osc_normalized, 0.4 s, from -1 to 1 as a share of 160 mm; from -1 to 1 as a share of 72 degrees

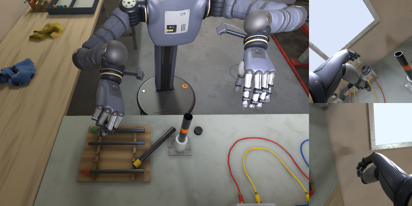R 691 -342 1082, 47 -57 -67, 88 39 28, 0, tips 16 44 120, 23 58 124, 6 57 123, -10 40 62, -21 38 56. L 653 74 1111, 47 -16 -87, -82 28 -50, 96, tips 15 12 123, 21 -106 124, 4 -106 125, -13 -107 122, -28 -104 102. Base. Camera 927 -221 1530, -56 7 -83, 14 99 -1

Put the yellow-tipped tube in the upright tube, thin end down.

[-0.228, 0.296, -0.330, 0.123, 0.085, 0.080, 0.13, -0.003, -0.081, 0.005, 0.001, 0.052, -0.002, -0.002, 0.052, 0.000, 0.000, 0.000, 0.000, -0.001, 0.000, 0.007, 0.000, 0.000, 0.000, 0.000, 0.000, 0.000, -1.00, 0.000, 0.000, 0.000, 0.000, 0.000, 0.000, 0.000, 0.000, 0.000, 0.000, 0.000, 0.000, 0.000, 0.000, 0.000, 0.000, 0.000, 0.000]
